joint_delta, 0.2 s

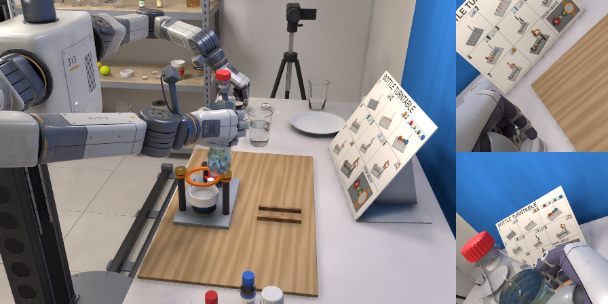R joints 118 69 -129 124 9 6 163, 490 -109 305, -10 95 -28, 100 9 -4, 50, tips 13 15 124, 20 79 125, 4 80 126, -12 80 122, -28 76 109. L joints 58 81 -63 129 58 -61 45, 470 308 152, 0 0 -100, -99 14 0, 14, tips 15 -26 124, 15 -68 126, 6 -43 74, -9 -40 66, -21 -39 59. Torso joints 641. Camera 632 -1004 689, -13 88 -46, 99 14 0

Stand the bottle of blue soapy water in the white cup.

R481509528576493427478485t504531493i500483497m500490498r500496499l500500500 L500500500501499499501501t500499500i500500500m500500499r500500500l500500500
